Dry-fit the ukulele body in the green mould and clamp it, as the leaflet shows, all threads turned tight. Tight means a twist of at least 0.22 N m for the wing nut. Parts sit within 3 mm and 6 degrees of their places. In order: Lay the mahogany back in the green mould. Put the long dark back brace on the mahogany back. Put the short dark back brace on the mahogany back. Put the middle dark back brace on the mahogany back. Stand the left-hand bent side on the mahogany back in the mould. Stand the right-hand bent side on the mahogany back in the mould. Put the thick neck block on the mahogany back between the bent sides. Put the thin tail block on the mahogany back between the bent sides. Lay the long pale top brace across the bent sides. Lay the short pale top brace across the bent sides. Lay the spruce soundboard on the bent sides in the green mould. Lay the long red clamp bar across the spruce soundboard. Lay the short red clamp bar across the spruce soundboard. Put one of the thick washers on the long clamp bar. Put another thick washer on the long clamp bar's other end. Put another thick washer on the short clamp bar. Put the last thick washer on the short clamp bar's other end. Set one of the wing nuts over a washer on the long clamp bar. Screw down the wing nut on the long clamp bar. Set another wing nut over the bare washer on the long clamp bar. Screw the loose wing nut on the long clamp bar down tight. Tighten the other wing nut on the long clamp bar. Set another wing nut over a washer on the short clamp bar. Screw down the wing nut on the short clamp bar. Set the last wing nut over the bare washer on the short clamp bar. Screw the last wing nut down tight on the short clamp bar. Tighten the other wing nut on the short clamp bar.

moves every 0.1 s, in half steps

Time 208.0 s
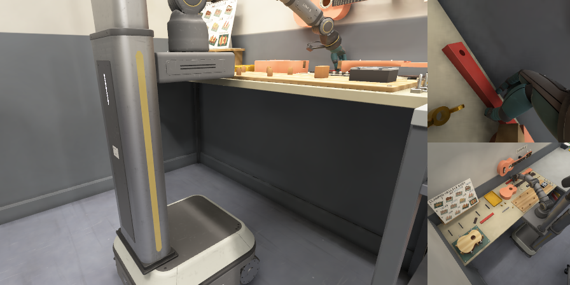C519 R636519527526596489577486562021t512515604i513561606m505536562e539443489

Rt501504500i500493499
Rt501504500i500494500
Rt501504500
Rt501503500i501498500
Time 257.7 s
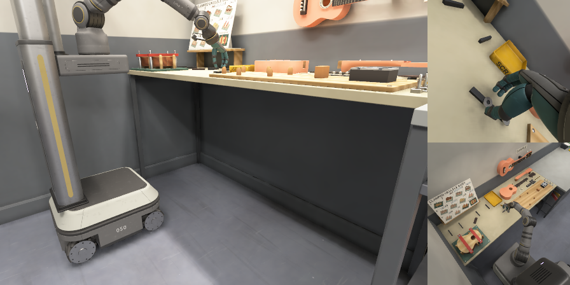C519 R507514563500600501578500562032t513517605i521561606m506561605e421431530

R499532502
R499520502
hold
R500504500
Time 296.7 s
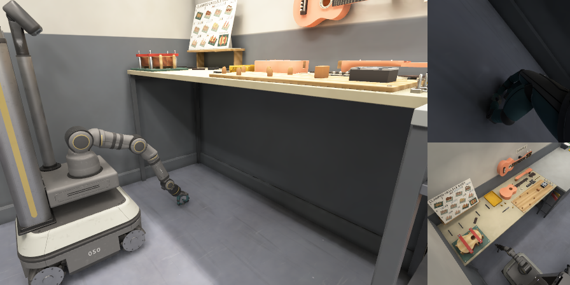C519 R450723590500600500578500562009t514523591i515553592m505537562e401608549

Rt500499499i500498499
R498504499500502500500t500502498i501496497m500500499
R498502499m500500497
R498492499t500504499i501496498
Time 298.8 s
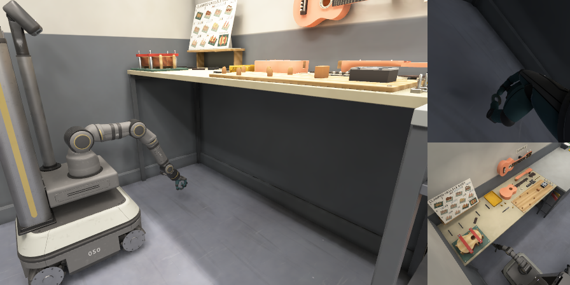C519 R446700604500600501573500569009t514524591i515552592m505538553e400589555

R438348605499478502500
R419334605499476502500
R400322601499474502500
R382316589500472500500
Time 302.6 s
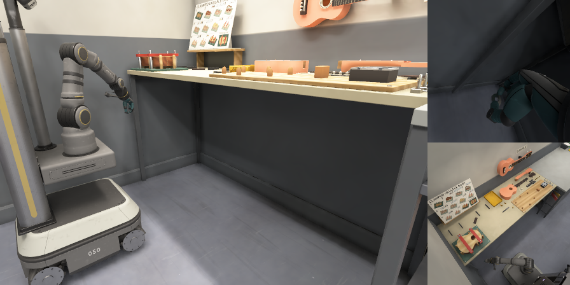C519 R372583621500600500527500596009t514524591i515552592m505538553e354499528

R500444500e500444500
R500442500e500444500
R502444501e502444501
R503446499e502444501
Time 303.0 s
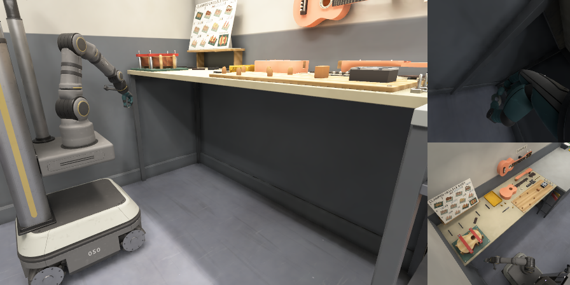C519 R372574621500600500527500596009t514524591i515552592m505538553e354490528

R503444499e500444500
R501444498e500444500
R500444500e500444500
R500442500e500444500
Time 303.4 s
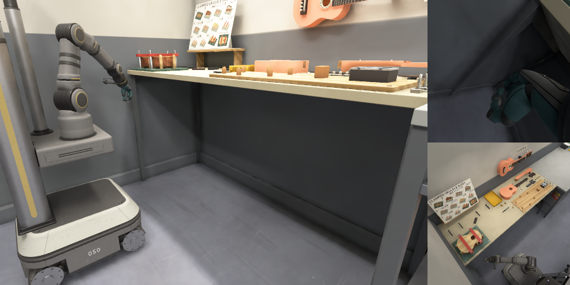C519 R372564621500600500527500596009t514524591i515552592m505538553e354481528

R500442500e500444500
R501442498e500444500
R503444499e500444500
R503444499e500444500
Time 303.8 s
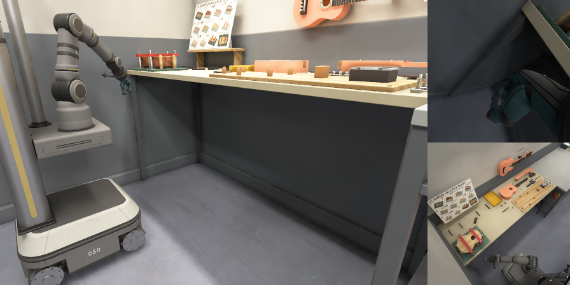C519 R372556621500600500527500596009t514524591i515552592m505538553e354472528

R502444501e500444500
R500446500e500444500
R500444500e500444500
R501444498e500444500
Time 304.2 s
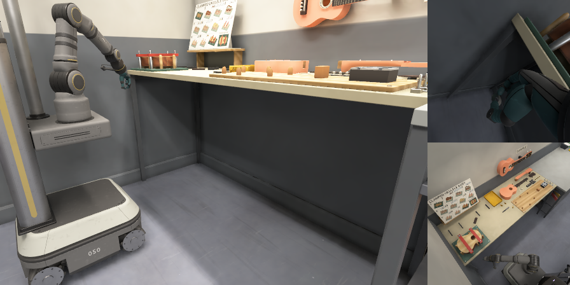C519 R372546621500600500527500596009t514524591i515552592m505538553e354463528

R501442498e500444500
R503442499e500444500
R503442499e500444500
R502444501e500444500
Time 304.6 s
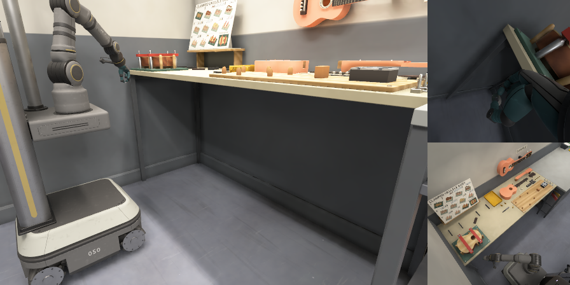C519 R372537621500600500527500596009t514524591i515552592m505538553e354454528

R500446500e500444500
R500444500e500444500
R501442498e500444500
R503444499e500444500
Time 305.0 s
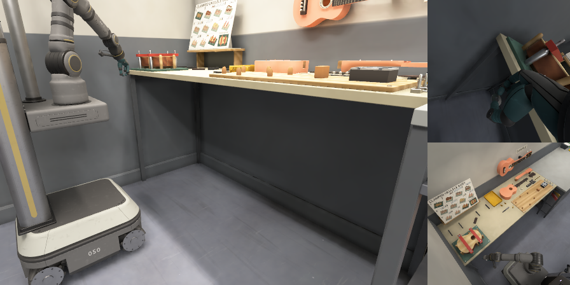C519 R372528621500600500527500596009t514524591i515552592m505538553e354445528

R503444499e500444500
R503444499e500444500
R501444498e500444500
R501444498e500444500
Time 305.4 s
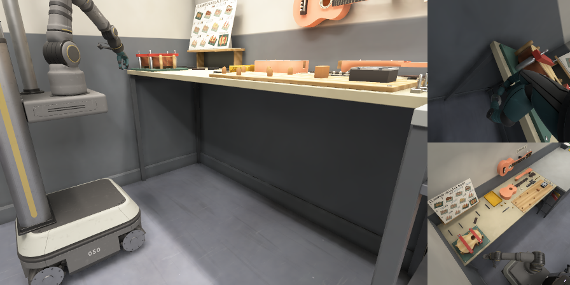C519 R372519621500600500527500596009t514524591i515552592m505538553e354435528

R500450500e501444503
R502456501e501446506
R503466499e501456506
R501474498e501470503
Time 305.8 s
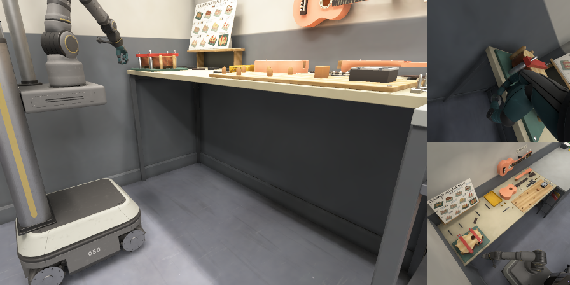C519 R372512621500600500527500596009t514524591i515552592m505538553e354427528

R501482498e500482500
hold
hold
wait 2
R503496499
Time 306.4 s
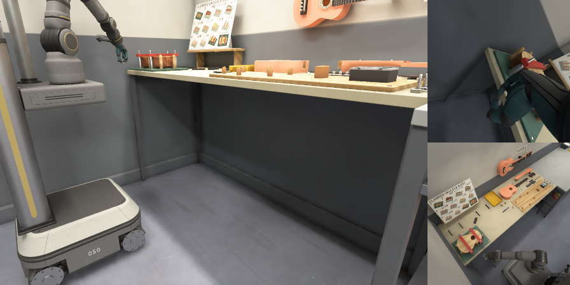C519 R372511621500600500527500596009t514524591i515552592m505538553e354425528

R503486499e500488500
R502472501e500472500
R500454500e498456499
R500438500e498448496
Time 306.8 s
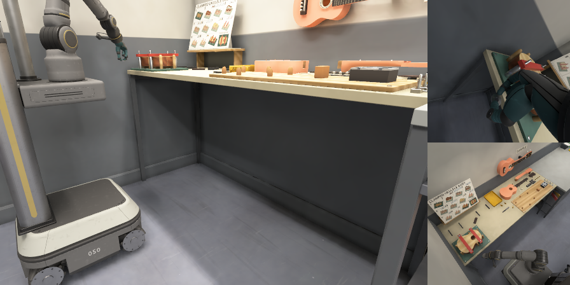C519 R372507621500600500527500596009t514524591i515552592m505538553e354421528

R501434498e499444494
R503434499e499444494
R503440499e499444497
R503442499e500444500
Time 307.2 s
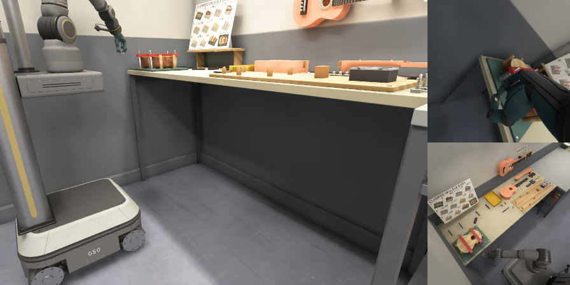C519 R372498621500600500527500596009t514524591i515552592m505538553e354412528

R501444498e500444500
R501444498e500444500
R501446498e500444500
R503450499e501446503
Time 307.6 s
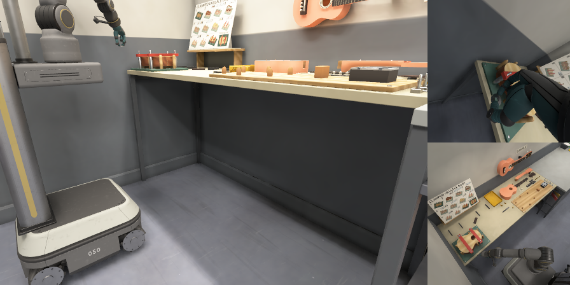C519 R372489621500600500527500596009t514524591i515552592m505538553e353403528

R503462499e502452508
hold
hold
hold
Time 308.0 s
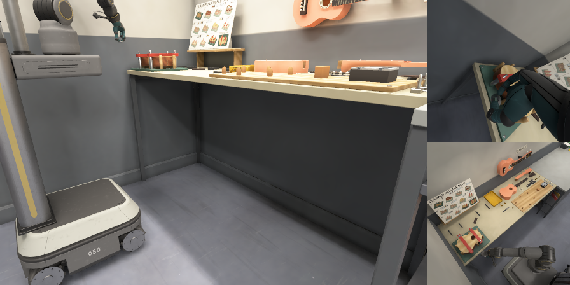C519 R372483621500600500527500596009t514524591i515552592m505538553e354397529

hold
R514504527500502500500
R525512558502504501500
R539522592501508503500
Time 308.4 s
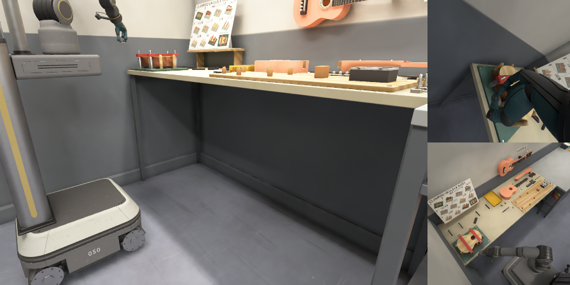C519 R374484626499600500528500596009t514524591i515552592m505538553e355398532

R548528612502510504500
R554532622502510504500
R554532625503510502500
R548528609503510502500
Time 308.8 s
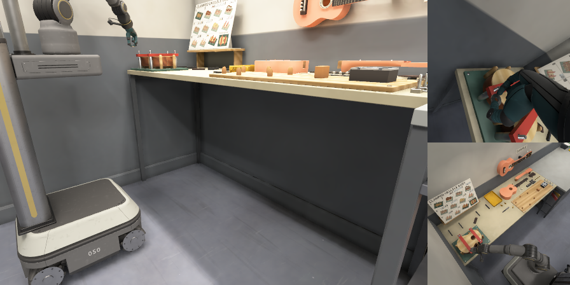C519 R382489646497600500534501594009t514524591i515552592m505538553e360407549

R540522588503508502500
R525512555503506502500
hold
R506500509
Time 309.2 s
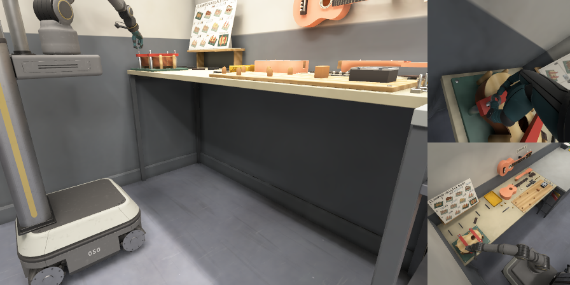C519 R386492655496600501537500593009t514524591i515552592m505538553e362415558

hold
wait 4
R501496498
hold
hold
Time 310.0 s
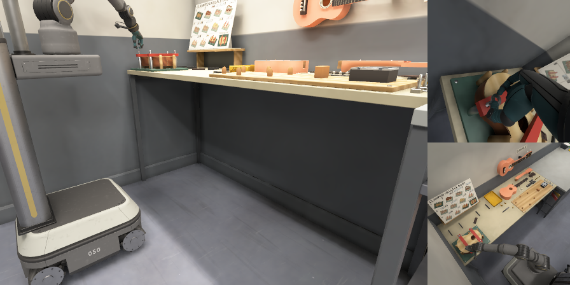C519 R386492655497600502537500593009t514524591i515552592m505538553e362416558

hold
R502504497499500497500
R502510497501500494500
R502514497
R501512498500500496500
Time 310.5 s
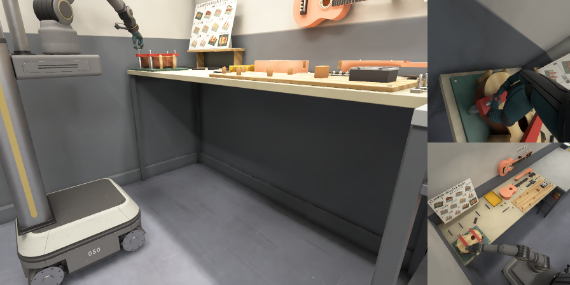C519 R386493655499600502537498593009t514524591i515552592m505538553e361416558

hold
R504502498
hold
R503500499
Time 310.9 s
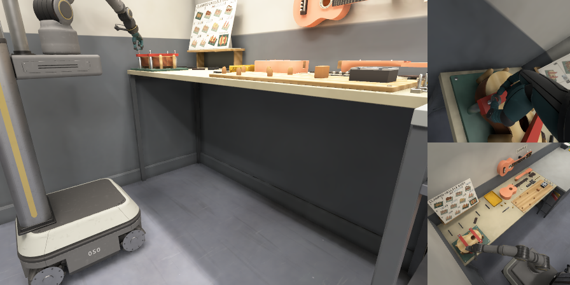C519 R386494655500600502537498593009t514524591i515552592m505538553e361416559

hold
R502500501
hold
R500498500
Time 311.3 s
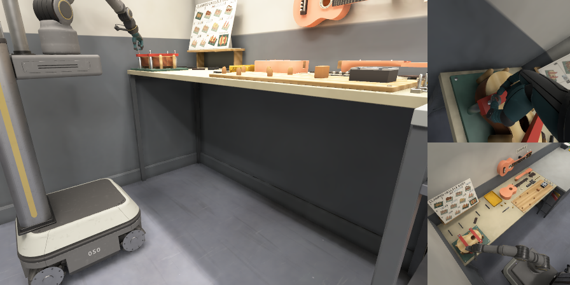C519 R386494655500600502537498593009t514524591i515552592m505538553e361416559

hold
R499498497
hold
R502500497
hold
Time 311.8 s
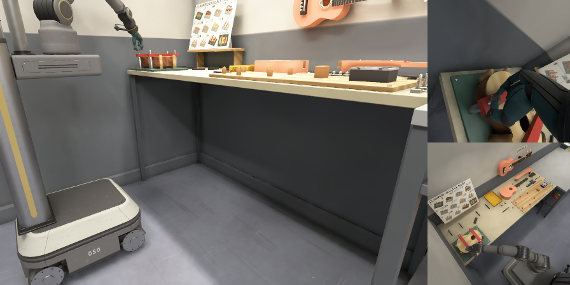C519 R386494655500600502537498593009t514524591i515552592m505538553e361416559

R503500499
R503502499
hold
hold
hold
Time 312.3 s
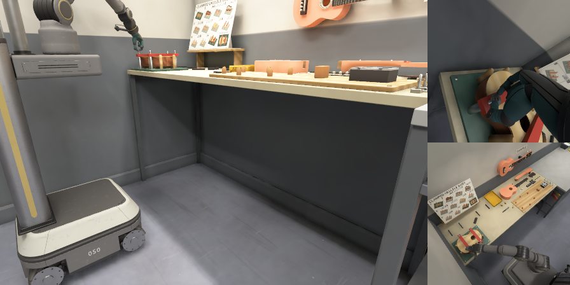C519 R386495655500600502537498593009t514524591i515552592m505538553e361416559

hold
hold
R501500498
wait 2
R501508498501500503500
R503514499500500504500
R503520499499500506500
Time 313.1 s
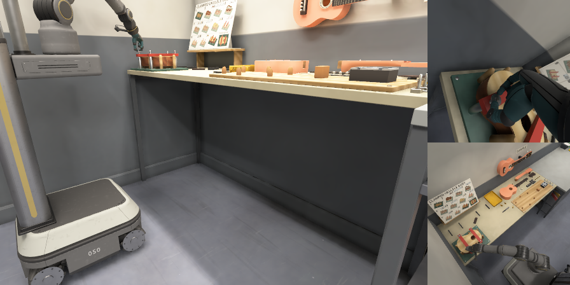C519 R386496655499600502537499593009t514524591i515552592m505538553e362417559

R503520499499500506500
hold
hold
R502502497
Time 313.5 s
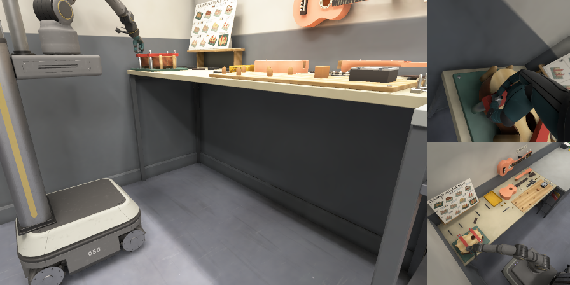C519 R386498655496600501537500593009t514524591i515552592m505538553e363418560

hold
hold
hold
Rt500503499i500497499
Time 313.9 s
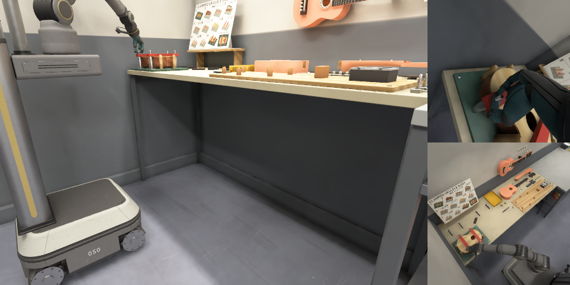C519 R386499655496600501537500593009t514524591i515552592m505538553e363418560

Rt499500500i500499500
Rt500499500i500501500
Rt500498500i500502500
Rt500497500i500503500
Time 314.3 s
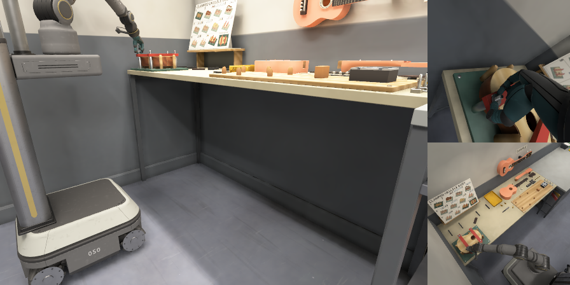C519 R386499654496600501537500593011t514522591i515553592m505538553e363418560

Rt499493500i499509500m500499504
Rt500495500m500500505
Ri499505499m500500505
Rm500500505
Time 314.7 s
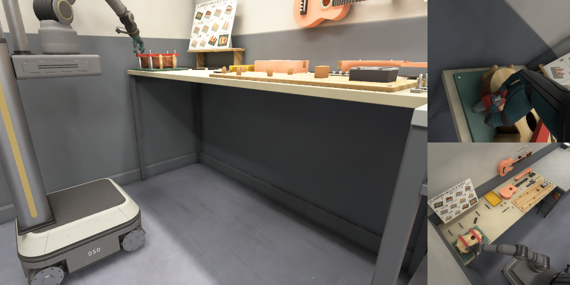C519 R386499654496600501537500593020t514517591i514561592m505537558e363418560

Rm500499504
R503488499m500499503
R503468499
R503446499m500500501
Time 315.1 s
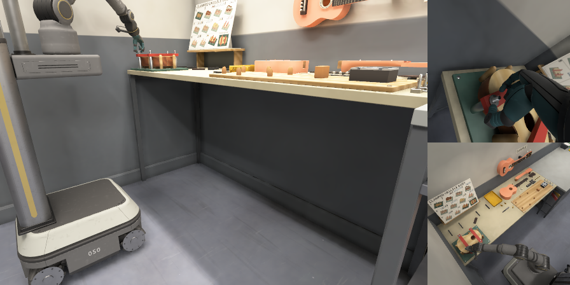C519 R387497655496600501537500593019t514517591i514561591m505536562e363417560

R501432498
R501438498
R501458498
hold
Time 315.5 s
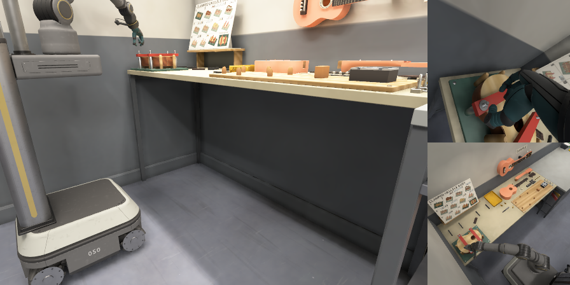C519 R387487654496600501537500593019t514517591i514561591m505536562e363414557

hold
hold
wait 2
Rt500499503i500503505m500500504
Rt500492510i501512512m499502518
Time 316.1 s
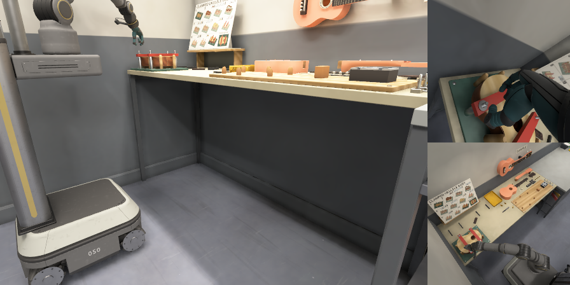C519 R387487655496600501537500593020t514517592i514562593m505536563e363414557

Rt501481513i504521513m499519536
Rt501477509i505522507m500547537
Rt500482503i505512502m501545523
Rt498491499i503505499m501534506
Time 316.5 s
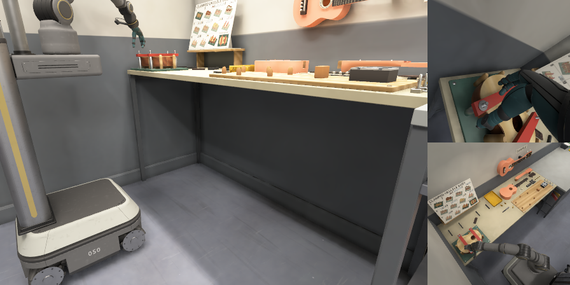C519 R387487655496600501537500593074t515494604i518587605m505574606e363414557

Rt498496499i502502500m501516500
hold
hold
R520500475500502500500t500506501i500496501m500498500
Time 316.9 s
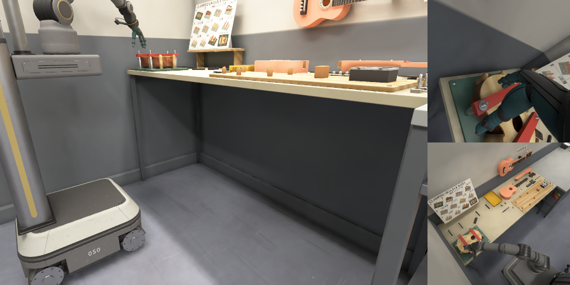C519 R387487655496600501537500593081t513490603i520588604m506589606e363414557

R543500446500506500500t500511501i500490501m500492500
R566500416500510500500t500513501i500486501m500489500
R581500395500512500500t500512500i500489500m500489500
R589500386498514499500t500511500i500490500m500489500
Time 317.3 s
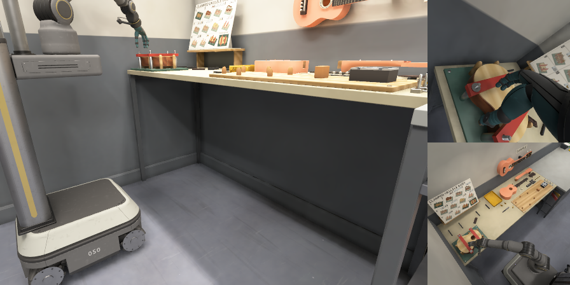C519 R393487646496600501540500592064t513502605i520576606m505580606e365409550

R591500382498514499500t499512500i500490500m500488500
R592500381498514499500t500507500i500489500m500488500
R592502381498514499500t500505500i500496500m500489500
R592502381498514499500t500503500i500496500m500494500
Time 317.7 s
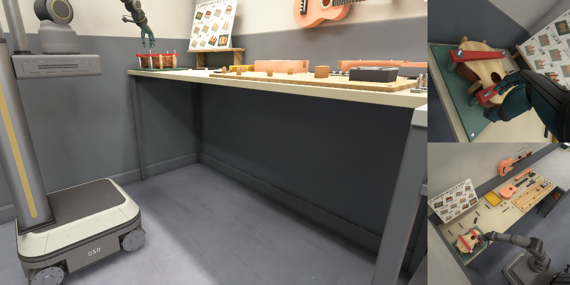C519 R408487627497600502547500588039t513513605i520564606m505566606e368403539

R592502381498514499500t500503500m500497500
R592502381498514499500t500501499i500497499m500498499
R592502381498514499500t501509498i500494498m500495498
R592500381500514500500t500502500i500499500m500499500
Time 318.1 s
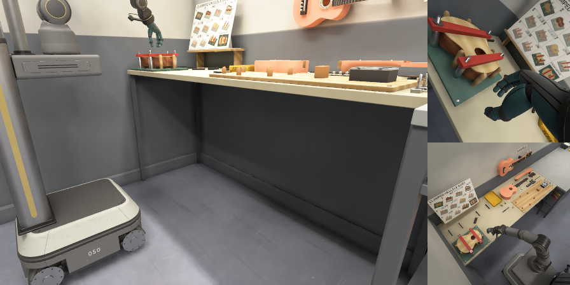C519 R424488605498600501554500584030t513518604i520560605m505560605e371401529

R592502381500514500500t500506499i500498500m500497499
R592502381500514500500t499497501i500503501m500502501
R594502382498514499500
R592502381498514499500
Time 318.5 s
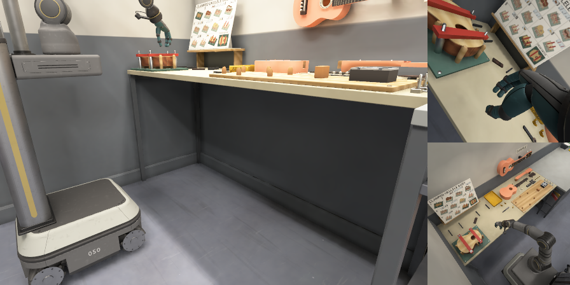C519 R439488586498600501561500579029t513519604i520560605m505560605e374400522

R592500381498514499500t500499500
R592500381498514499500m500501500
R592502381498514499500
R592502381498514499500
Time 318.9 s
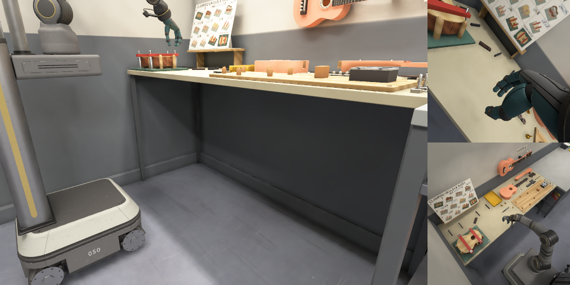C519 R452488569499600501566500575031t513518604i520561605m505561605e378401516

R591502382498514499500
R591502382499514497500
R591504382501514498500
R591502382500514500500
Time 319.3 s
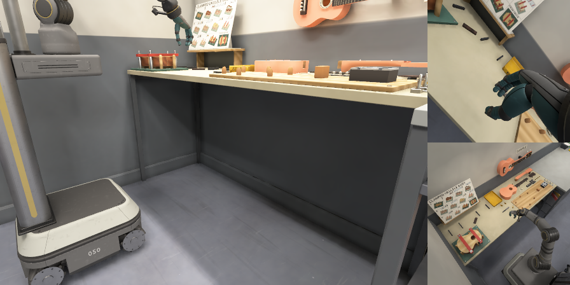C519 R467489550499600501572500570031t513518604i520561605m505561605e385405510

R589502386498514499500
R578502400498512499500
R562502418498510499500
R540500450
